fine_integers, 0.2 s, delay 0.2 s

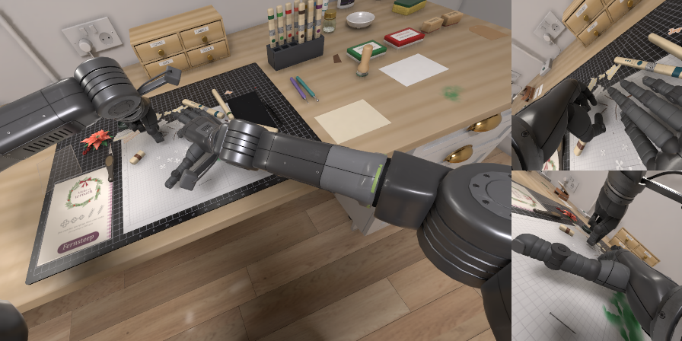R 511 372 -15, 16 41 -90, 34 83 44, 96, tips 122 1 32, 21 111 122, 4 153 102, -18 145 97, -38 124 85. L 511 484 13, 1 1 -100, -63 -78 -2, 8, tips 18 -30 107, 18 -63 108, 6 -43 75, -10 -40 66, -21 -39 59. Camera 235 41 390, 52 34 -79, 40 -91 -13
51076,37203,-1506,5684,29246,6794,9600,12181,112,3160,2129,11083,12200,448,15330,10165,-1766,14512,9747,-3804,12364,8458,51086,48353,1254,-29499,10369,-53,806,1760,-3015,10690,1766,-6318,10791,638,-4323,7456,-992,-4008,6635,-2134,-3864,5926

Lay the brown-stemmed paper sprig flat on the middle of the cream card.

51068,37200,-1528,5684,29253,6782,9600,12177,95,3155,2141,11021,12253,449,15332,10161,-1793,14430,9826,-3800,12362,8462,50410,47955,1214,-30678,6080,-65,796,1768,-2993,10693,1728,-6314,10789,634,-4323,7466,-1000,-3993,6577,-2141,-3933,5894
